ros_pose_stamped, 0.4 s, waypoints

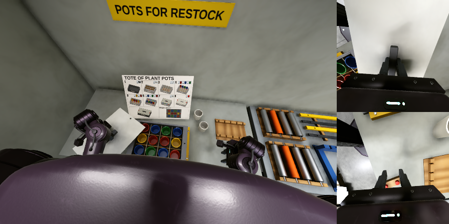R 264 -263 100, -1 8 -100, 99 -13 -2, 34. L 284 355 128, 0 1 -100, 50 87 1, 19. Base. Camera 118 10 753, 50 7 -86, 13 -99 0
right_pose: {position: {x: 0.2645, y: -0.2629, z: 0.0997}, orientation: {x: -0.752, y: -0.658, z: -0.022, w: 0.031}}
right_gripper: {position: 0.0338}
left_pose: {position: {x: 0.2837, y: 0.3554, z: 0.1282}, orientation: {x: 0.258, y: 0.966, z: 0.004, w: 0.000}}
left_gripper: {position: 0.0194}
base: {forward: 0.0000, left: 0.0000, turn_left: 0.000}

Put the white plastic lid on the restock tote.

right_pose: {position: {x: 0.2642, y: -0.3403, z: 0.0896}, orientation: {x: -0.865, y: -0.502, z: -0.003, w: 0.001}}
right_gripper: {position: 0.0343}
left_pose: {position: {x: 0.2889, y: 0.2314, z: 0.1285}, orientation: {x: 0.478, y: 0.878, z: 0.002, w: -0.003}}
left_gripper: {position: 0.0000}
base: {forward: 0.0000, left: -0.0001, turn_left: 0.000}
